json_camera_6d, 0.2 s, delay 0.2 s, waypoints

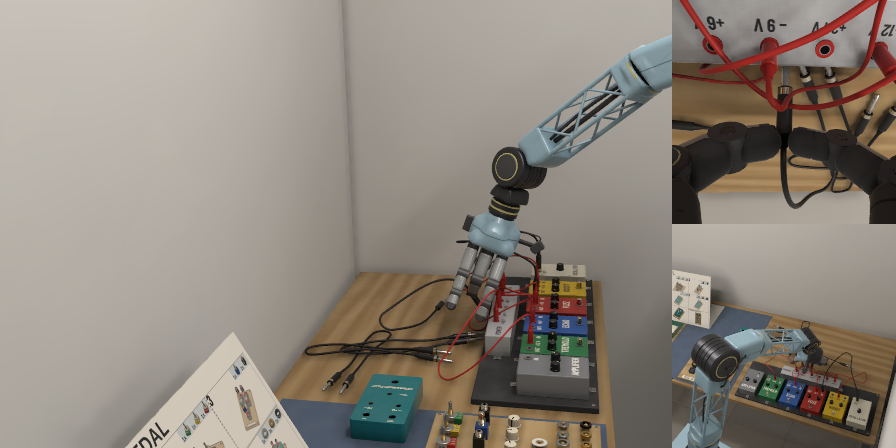R 284 141 1777, -29 91 30, -26 23 -94, 4, tips 0 -15 159, 30 98 176, 0 13 161, -30 103 174. Base. Camera 722, -5 -96 -27
{"arm": {"position": [0.284, 0.141, 1.777], "rotation": [0.922, 0.348, -0.168, -0.256, 0.226, -0.940], "gripper": 0.004, "thumb": [0.000, -0.015, 0.159], "index": [0.030, 0.098, 0.176], "middle": [0.000, 0.013, 0.161], "ring": [-0.030, 0.103, 0.174]}, "base": [0.000, 0.000, 0.000]}

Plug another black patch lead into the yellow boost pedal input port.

{"arm": {"position": [0.286, 0.141, 1.776], "rotation": [0.967, 0.052, -0.249, -0.255, 0.228, -0.940], "gripper": 0.000, "thumb": [0.000, -0.007, 0.154], "index": [0.030, 0.098, 0.176], "middle": [0.000, 0.002, 0.154], "ring": [-0.030, 0.108, 0.170]}, "base": [-0.001, 0.000, 0.000]}
